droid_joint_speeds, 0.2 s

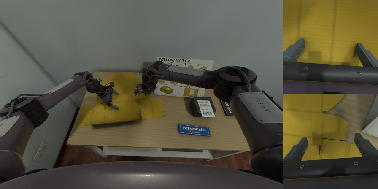R joints 77 14 -103 68 -52 -16 123, 599 -10 82, 32 15 -94, 31 -95 -5, 100. L joints 56 33 -76 52 -58 11 18, 571 175 18, 7 -51 -86, -99 -13 0, 110. Torso joints 797. Base. Head 0 54. Camera 127 1 718, 58 0 -81, 0 -100 0

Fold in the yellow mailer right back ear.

[-0.20, -0.45, 0.05, -0.75, -0.03, -0.10, 0.30, 0.09, 0.00, 0.00, 0.00, 0.00, 0.00, 0.00, 0.00, 0.00, 0.001, 0.000, 0.000, 0.00, 0.00, 0.00]
